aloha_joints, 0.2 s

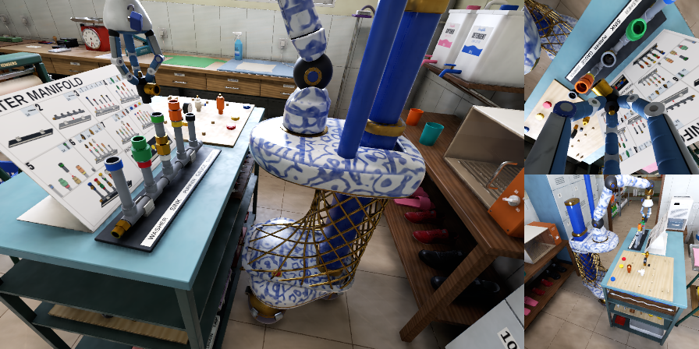R joints 0 21 38 89 -14 75 27, 459 219 1082, -1 -1 -100, 97 23 -1, 17, tips 0 -17 146, 15 9 147, -13 8 146. Torso joints 523. Base. Camera 99 754 1235, 9 -81 -58, -99 -16 6
[0.000, 0.371, 0.667, 1.555, -0.241, 1.310, 0.468, 0.12, 0.000, -0.017, 0.146, 0.015, 0.009, 0.147, -0.013, 0.008, 0.146, 0.523, 0.000, 0.000, 0.000]

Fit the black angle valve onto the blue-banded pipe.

[-0.138, 0.435, 0.671, 1.456, -0.273, 1.353, 0.592, 0.02, 0.000, 0.002, 0.136, -0.013, -0.007, 0.127, 0.013, -0.005, 0.127, 0.523, 0.000, 0.000, 0.000]
